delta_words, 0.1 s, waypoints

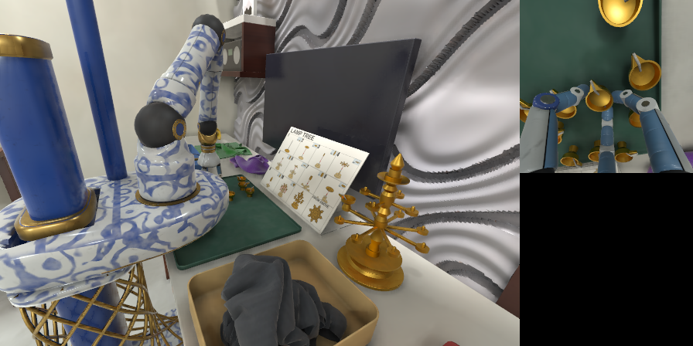R -200 442 913, 0 100 0, 30 0 95, 29, tips 0 -36 147, 13 9 148, -13 9 148. Base. Camera 1255, 1 39 92, 100 -4 0

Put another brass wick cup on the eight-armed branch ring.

R right 3 up 21 near 2 close 14t500520493i486488491m514487490 B500500500
